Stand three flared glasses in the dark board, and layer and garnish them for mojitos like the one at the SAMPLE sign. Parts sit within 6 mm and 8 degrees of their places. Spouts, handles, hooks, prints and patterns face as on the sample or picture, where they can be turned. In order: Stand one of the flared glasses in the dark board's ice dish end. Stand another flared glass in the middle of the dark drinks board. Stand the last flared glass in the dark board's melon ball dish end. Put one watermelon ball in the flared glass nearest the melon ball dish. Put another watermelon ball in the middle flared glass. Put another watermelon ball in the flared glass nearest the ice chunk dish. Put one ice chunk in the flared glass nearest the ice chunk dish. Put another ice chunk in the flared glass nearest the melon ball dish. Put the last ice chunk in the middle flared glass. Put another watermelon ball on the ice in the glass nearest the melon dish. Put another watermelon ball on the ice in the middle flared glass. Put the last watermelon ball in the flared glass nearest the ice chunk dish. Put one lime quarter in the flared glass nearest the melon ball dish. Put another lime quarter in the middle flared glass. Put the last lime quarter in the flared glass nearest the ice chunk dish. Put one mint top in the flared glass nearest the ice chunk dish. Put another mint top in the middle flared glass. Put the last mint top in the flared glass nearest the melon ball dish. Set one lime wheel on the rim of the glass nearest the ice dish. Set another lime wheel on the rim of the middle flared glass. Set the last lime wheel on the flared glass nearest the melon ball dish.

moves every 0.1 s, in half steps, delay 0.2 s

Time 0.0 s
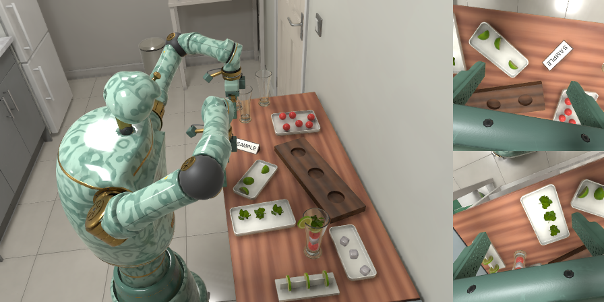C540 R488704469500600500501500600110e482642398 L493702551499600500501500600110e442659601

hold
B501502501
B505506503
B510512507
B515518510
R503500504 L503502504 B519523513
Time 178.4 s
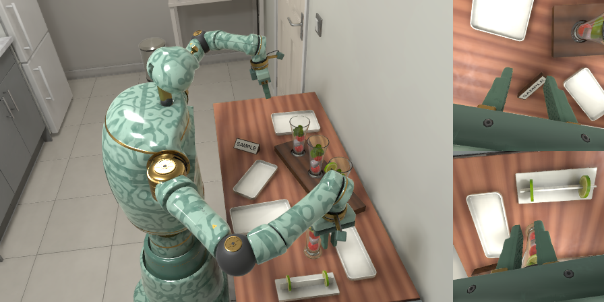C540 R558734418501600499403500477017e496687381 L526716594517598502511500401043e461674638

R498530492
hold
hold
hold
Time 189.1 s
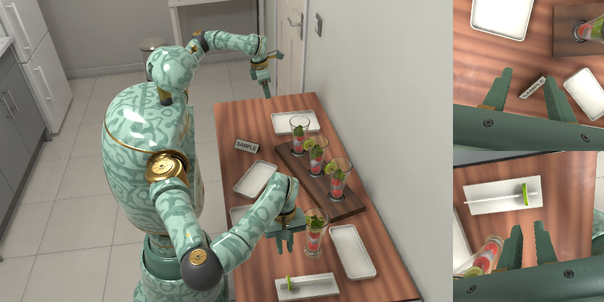C540 R528738416502599487402500483017e478685371 L526716594517598502511500401043e461674638

hold
hold
hold
hold
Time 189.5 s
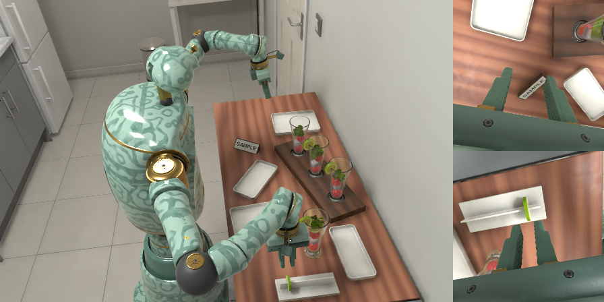C540 R529745412501599486401500487017e476686371 L526716594517598502511500401043e461674638

R504520497500504500500
R507542494500510500500
R507562493500510500500
R505568493502508500500
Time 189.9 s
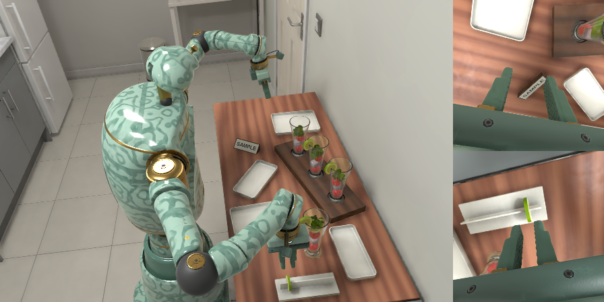C540 R530747412501599486401500489017e476686371 L525716594517598502511500401043e461674638

R501558494
R499542494500502498500
R500522498
hold
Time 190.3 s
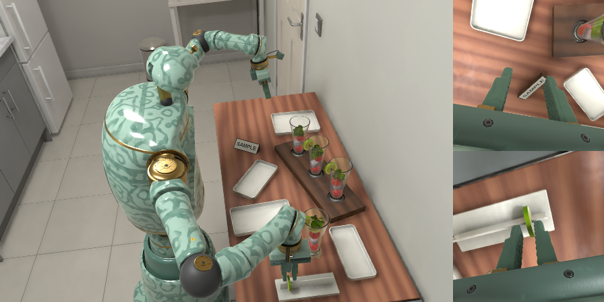C540 R531760410500599487400500494017e478689371 L526716594517598502511500401043e461674638

hold
hold
R498498498500500500490
hold
hold
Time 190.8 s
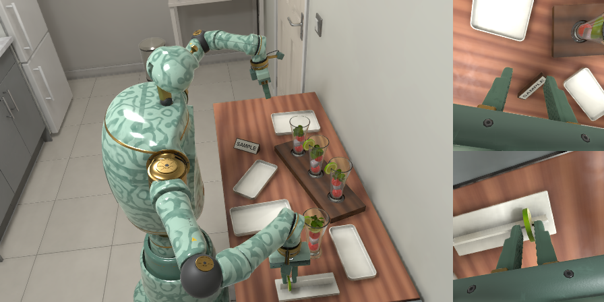C540 R531762410501599486400500494017e478690371 L526716594517598502511500401043e461674638

hold
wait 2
R500474500
R500448500
R497420505500498500507
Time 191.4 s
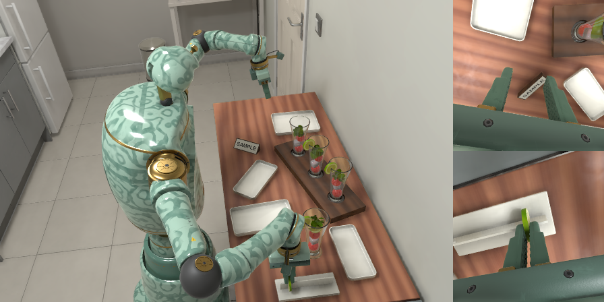C540 R530762410501599486400500494006e478690371 L526716594517598502511500401043e461674638

R493408514498494500500
R485410538498488500500
R480420563498480500500
R478434580496472501500
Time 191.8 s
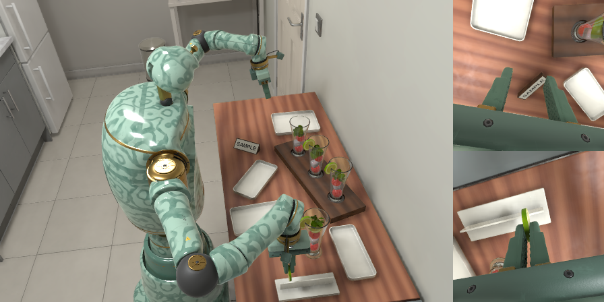C540 R530747411502599486400501492006e476687371 L526716594517598502511500401043e461674638

R477446588496466501500
R480456592496462501500e569468537
R483460593496460501500
R485464595498460500500
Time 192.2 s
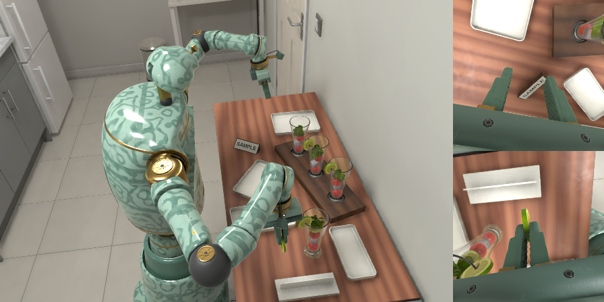C540 R526733427505599485403501474006e485683374 L526716594517598502511500401043e461674638

R487466597498462498500
R492470600498462498500
R494472599498460498500
R496472601498460498500
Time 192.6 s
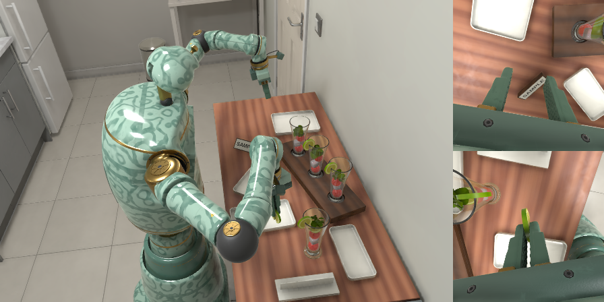C540 R523725447510598484415500448006e500675386 L526716594517598502511500401043e461674638

R498474600500462498500
R501476602500462498500
R505478601500462498500
R507478603499460496500
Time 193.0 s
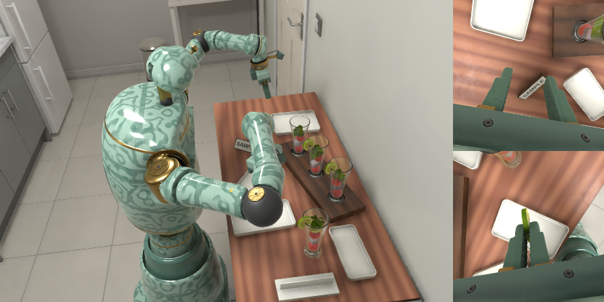C540 R523719468515598485433500426006e514668404 L526716594517598502511500401043e461674638

R509478604501460496500e534502595
R511480604501462496500e530512596
R515482603499462496500e524514595
R517484605501460496500e517516591
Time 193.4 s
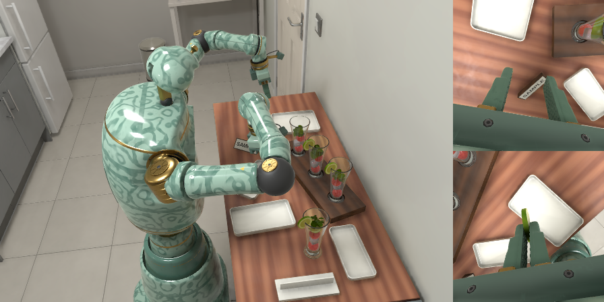C540 R524715489521597489456500410006e522666424 L526716594517598502511500401043e461674638

R519484604501460496500e512522587
R521488604501462496500
R525490603501462496500
R529490602503462495500
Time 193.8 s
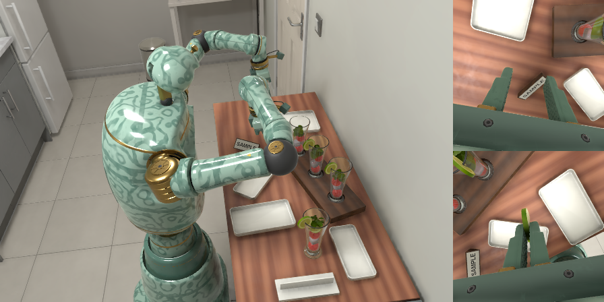C540 R527711511525597495483499401006e526668444 L526716594517598502511500401043e461673638

R532492604503460495500
R536496603503460495500
R539502602503462493500
R543512599505470495500
